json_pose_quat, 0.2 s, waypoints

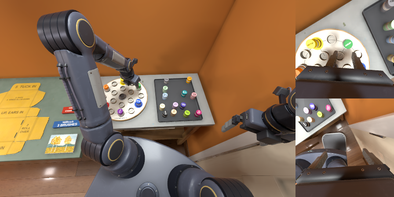R 261 -228 314, 0 0 -100, 0 -100 0, 110. L 464 298 92, 24 -4 -97, -16 -99 0, 44. Base. Head 22 58. Camera 35 26 729, 49 20 -85, 38 -93 0
{"right": {"position": [0.261, -0.228, 0.314], "rotation": [0.000, -1.000, 0.000, 0.001], "gripper": 0.110}, "left": {"position": [0.464, 0.298, 0.092], "rotation": [0.011, 0.989, -0.081, 0.120], "gripper": 0.044}, "base": [0.000, 0.000, 0.000], "head": [0.386, 1.015]}

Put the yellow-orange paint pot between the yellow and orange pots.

{"right": {"rotation": [0.001, -1.000, 0.000, 0.000]}, "left": {"position": [0.496, 0.254, 0.092], "rotation": [0.014, 0.988, -0.090, 0.125]}, "head": [0.385, 1.014]}
